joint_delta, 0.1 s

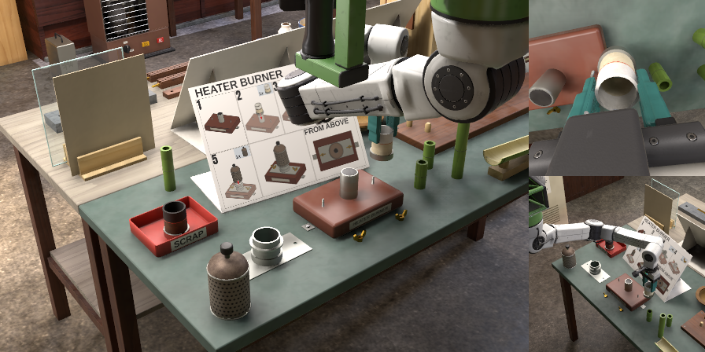R joints -10 66 82 79 -65 -92 -67, 779 -289 148, 1 0 -100, 1 -100 0, 46. Torso joints 497. Base. Camera -251 776 911, 70 -49 -51, -59 -81 -3

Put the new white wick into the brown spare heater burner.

R425510509586481468492498 T499 B500500500
